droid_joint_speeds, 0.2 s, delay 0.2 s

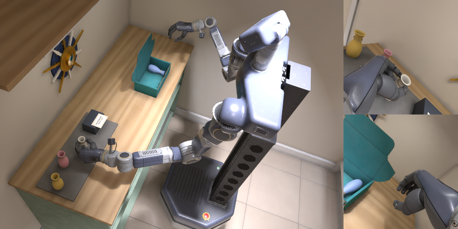R joints 84 37 -38 92 70 -75 -43, 473 -473 176, 41 9 -91, 89 18 42, 24, tips 15 27 124, 21 66 125, 4 66 126, -12 67 122, -28 69 109. L joints -2 20 38 77 53 -40 10, 637 325 96, 73 -61 -31, -65 -76 0, 10, tips 15 -27 124, 16 -60 125, 7 -44 73, -10 -40 65, -21 -39 59. Torso joints 582. Base. Camera 192 903 1234, 8 -62 -78, -94 -31 14

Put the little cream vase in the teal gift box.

[0.00, 0.00, 0.00, 0.00, 0.00, 0.00, 0.00, 0.75, 0.000, 0.000, 0.000, 0.000, 0.000, 0.000, 0.000, 0.000, 0.000, 0.000, 0.000, 0.000, 0.000, 0.000, 0.000, 0.26, 0.21, -0.08, 0.42, -0.20, -0.69, 0.05, 1.00, 0.003, -0.020, -0.009, 0.003, 0.018, -0.009, 0.000, 0.000, -0.005, 0.000, 0.000, -0.006, 0.000, 0.000, -0.006, 0.000, 0.000, 0.000, 0.00]
